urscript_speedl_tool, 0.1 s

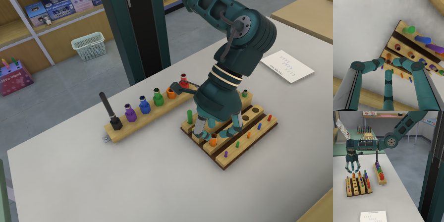R 65 454 305, 0 100 0, 80 0 60, 25, tips 0 -21 152, 18 10 152, -19 11 152. Camera 546, -9 77 64, 99 11 0

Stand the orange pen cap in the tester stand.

speedl(in_tool([0.000, 0.001, 0.004, 0.00, 0.00, 0.00]), a=5)
rq_move(211)
set_thumb([0.000, 0.000, 0.000])
set_index([0.000, 0.000, 0.000])
set_middle([0.000, 0.000, 0.000])
